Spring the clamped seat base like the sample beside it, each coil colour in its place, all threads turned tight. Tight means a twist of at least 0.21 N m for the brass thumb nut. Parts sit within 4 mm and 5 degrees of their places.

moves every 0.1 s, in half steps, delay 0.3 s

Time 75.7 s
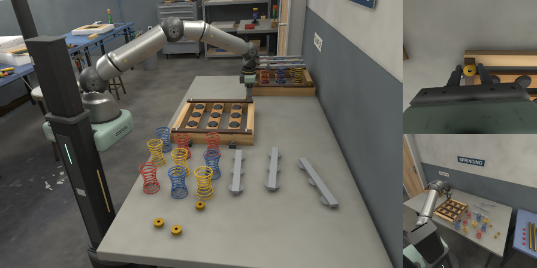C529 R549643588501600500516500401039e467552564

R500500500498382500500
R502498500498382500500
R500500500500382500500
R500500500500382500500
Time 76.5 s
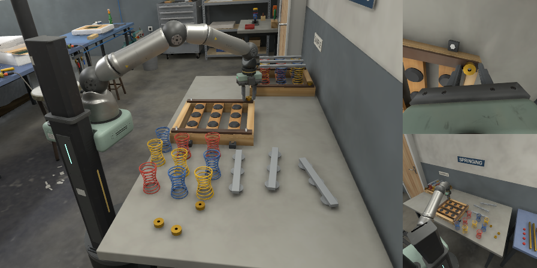C529 R548643588500600500593499537039e470555553

R500500500500382500500e508516473
R500500500500382500500
R500500500500390500500
R498500502500432500500
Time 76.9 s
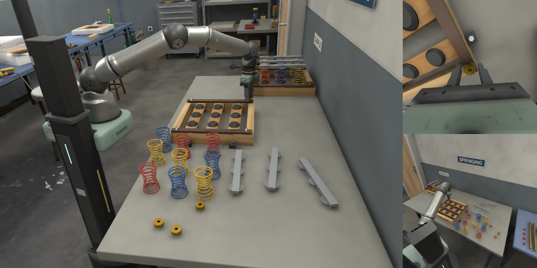C529 R548643588501600500529500596039e471557548

R500502500500476500500
hold
hold
R502500500500502500481
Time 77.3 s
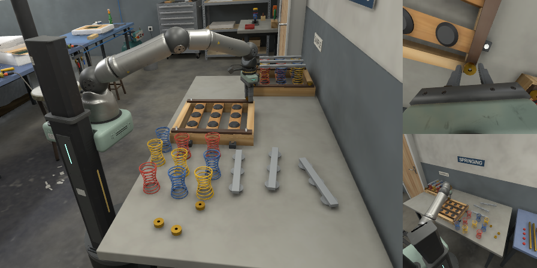C529 R548643588501600500476500597039e472559546

R500500500500510500500
R500500500500550500500
R500500498500592500500
R500500500500612500500
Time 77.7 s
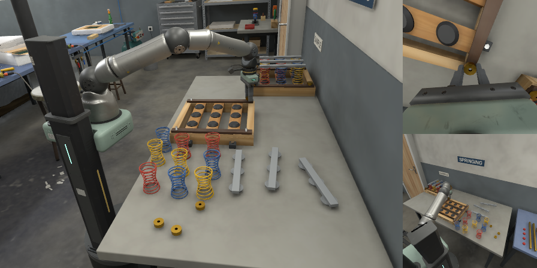C529 R548643588501600500479500598027e472559546

R500500500500616500500
R500500500500616500504
R500500500502616500500
R500500500502616500500e496492516
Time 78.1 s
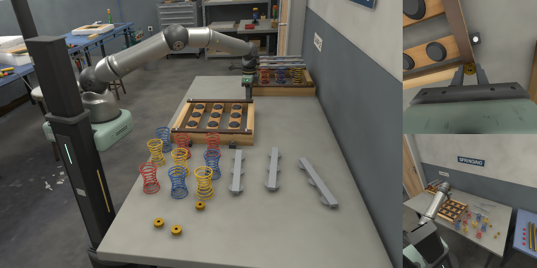C529 R548643588501600500553500584027e471556550

R500500500500616500500
R502500500500616500500
R502500500500616500500
R502500500500616500500
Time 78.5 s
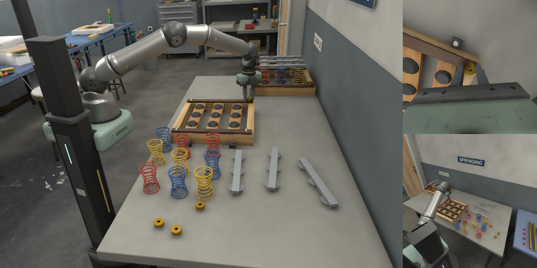C529 R548643588501600500599499512027e469554554

R502500500500616500500
R502500500500616500500
R504500501500616500500
R504500501500616500500e495500518
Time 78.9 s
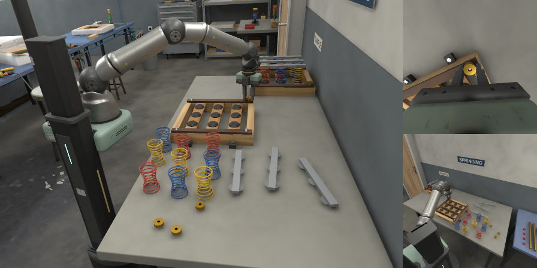C529 R548643588500600500573500431027e468553560

R504500501500616498500
R504500501500616498500
R504500499500616498500
R504500499500616498500
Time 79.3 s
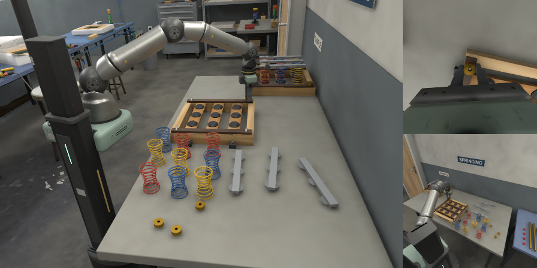C529 R548643588500600500493500400027e467552565

R504500499500616500500
R502500498500616500500
R502500498500616498500
R502500498500616498500
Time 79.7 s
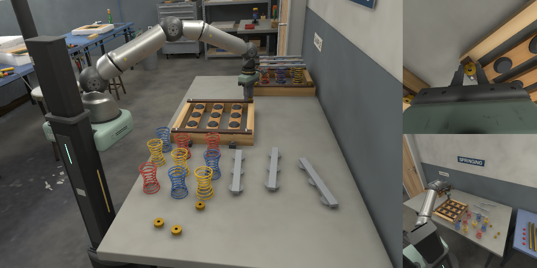C529 R548643588500600500419500442027e465553570

R503500496500616500500
R502500498500616500500
R500500498500608500500
R500500498500568500500
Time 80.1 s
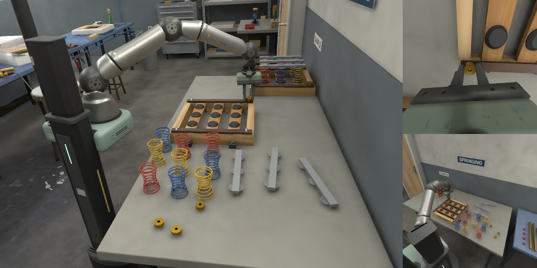C529 R548643588500600501403500526027e464553576

R500500498498518500512
R500500498498460500500
R500500498500416500500
R500500500500400500500e508492471
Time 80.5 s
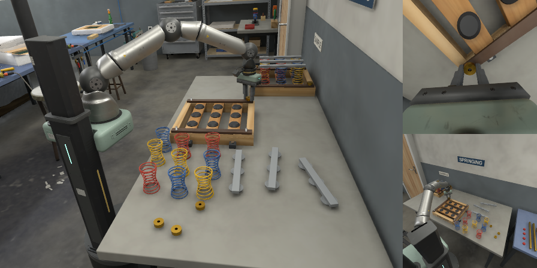C529 R548643588501600500428500569027e463554579

R500500500500404500500
R500500500500440500500
R500500500500478500500
R500500502
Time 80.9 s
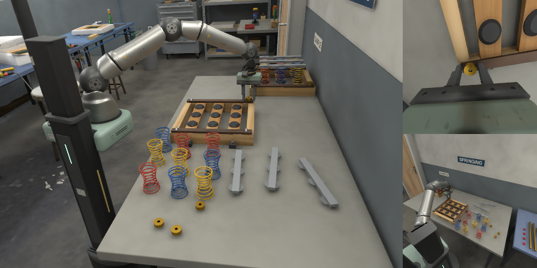C529 R548643588501600500400501509039e464553574

hold
hold
hold
hold
R500500502
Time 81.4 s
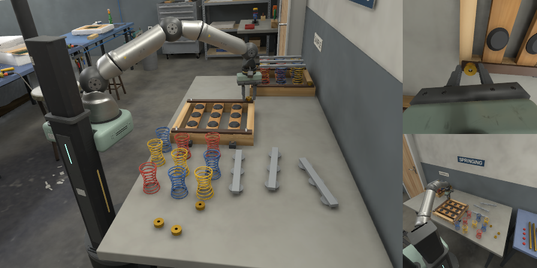C529 R549643588501600500400501499039e464553574

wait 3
R500500500500500500475
R500500500500504500500
R500500500500514500500
R502500500500526500500
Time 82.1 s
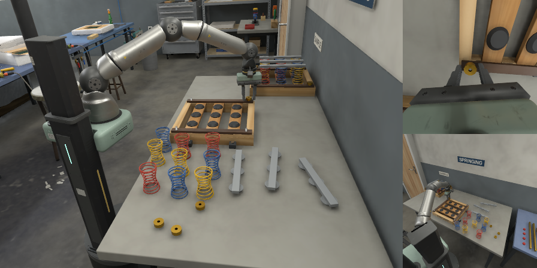C529 R548643588501600500400501499039e464553574

R502500500500532500500
R502500500500532500500
R502500500500532500500
R502500500500530500500
